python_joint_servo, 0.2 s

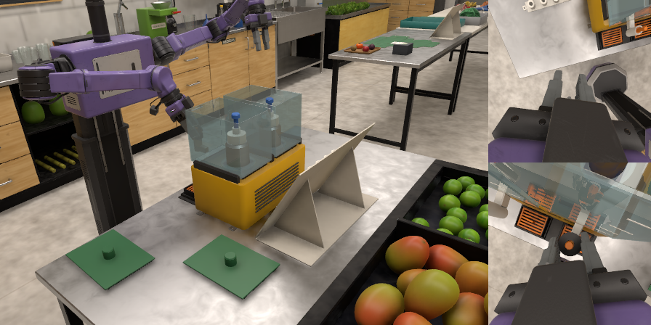R joints 102 32 78 108 -84 -71 67, 532 -6 230, 41 28 -87, 56 -83 0, 36. L joints 132 79 79 96 -31 -128 42, 475 428 427, 27 -12 -96, -40 -92 0, 26. Torso joints 736. Base. Camera 1455 -805 718, -60 66 -45, 76 65 -4
right.servo_j([1.782, 0.555, 1.363, 1.877, -1.468, -1.232, 1.170])
right.gripper.move(0.036)
left.servo_j([2.308, 1.374, 1.375, 1.681, -0.542, -2.228, 0.736])
left.gripper.move(0.026)
torso.move(0.736)
base.move(0.000, 0.000, 0.000)

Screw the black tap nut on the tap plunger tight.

right.servo_j([1.886, 0.387, 1.265, 1.833, -1.447, -1.431, 1.841])
right.gripper.move(0.027)
left.servo_j([2.305, 1.375, 1.375, 1.680, -0.545, -2.224, 0.731])
